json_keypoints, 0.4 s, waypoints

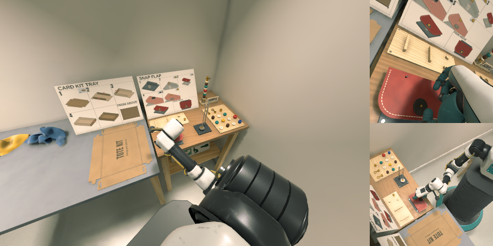R 428 -368 853, 3 -3 -100, 72 -69 4, 23, tips 16 20 107, 16 73 108, 6 43 74, -9 41 64, -21 38 58. Base. Head -47 43. Camera 69 -63 1434, 46 -53 -71, -73 -68 3
{"arm": {"points": [424.3, -365.0, 973.0, 412.5, -353.5, 852.2, 443.2, -383.3, 854.0], "thumb": [16.3, 20.3, 106.7], "index": [16.5, 73.2, 107.5], "middle": [5.7, 43.1, 73.5], "ring": [-9.5, 40.7, 63.8], "little": [-21.2, 38.2, 58.2]}, "base": [0.0, 0.0, 0.000], "head": [-0.822, 0.752]}

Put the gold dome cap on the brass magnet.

{"arm": {"points": [479.7, -510.2, 982.6, 468.6, -500.3, 861.6, 501.2, -527.8, 863.9], "thumb": [16.3, 20.6, 106.7], "index": [16.5, 72.9, 107.9], "middle": [5.7, 43.1, 73.6], "ring": [-9.5, 40.6, 65.5], "little": [-21.3, 39.2, 59.5]}}
